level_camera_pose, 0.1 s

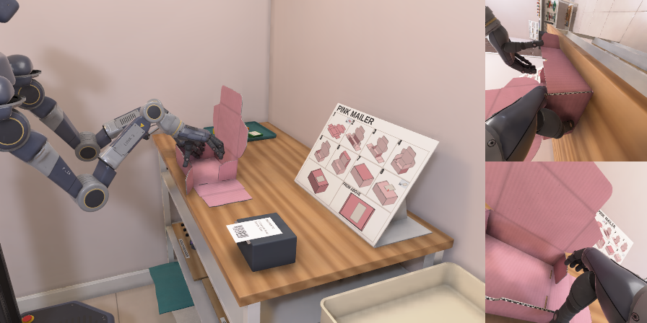R -121 477 1197, 25 97 6, 94 -26 21, 96, tips 11 -26 117, 21 91 126, 4 94 126, -13 91 122, -27 93 108. L -180 540 1407, 63 74 23, -36 2 93, 9, tips 15 -35 125, 22 -60 127, 4 -58 127, -12 -59 122, -28 -62 109. Base. Camera 1419, 0 38 93, 100 0 0
R470619549525597506594474521096t500500500i500500500m500500500r500500500l500500500 L455635602563574523464502593009t500500500i500500500m500500500r500500500l500500500 B500500500

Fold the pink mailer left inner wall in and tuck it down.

R470620549526596506594474521096t500498499 L455636602563574522464502593000t503486496i500503499m500509497
